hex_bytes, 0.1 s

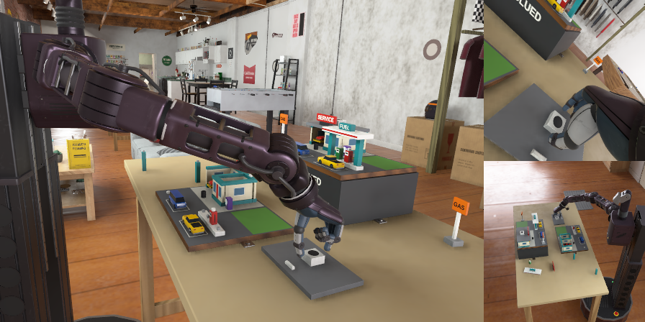R 141 301 566, 0 100 0, 91 0 41, 29, tips 13 11 104, 13 68 105, 5 37 63, -9 34 55, -18 33 50. Base. Camera 1187, 1 25 97, 100 -3 0

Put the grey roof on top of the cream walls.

7FA806826800800800A43800800800800800800800800800800800800800800800800800800
